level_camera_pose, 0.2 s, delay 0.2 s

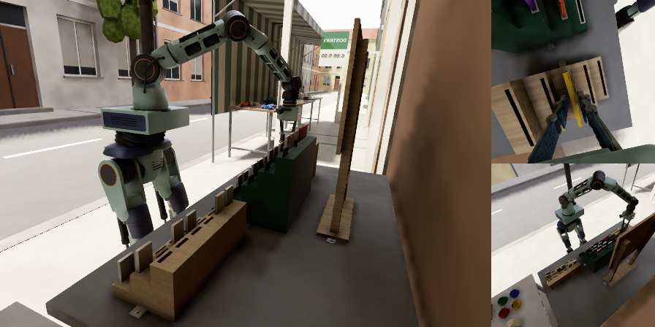R 204 281 1271, 0 100 0, -91 0 40, 24. Base. Camera 422, 1 29 96, 100 -4 0
R551570568500600500409500540024 B500500500

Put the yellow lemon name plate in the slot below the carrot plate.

R551570567501600500409500540000
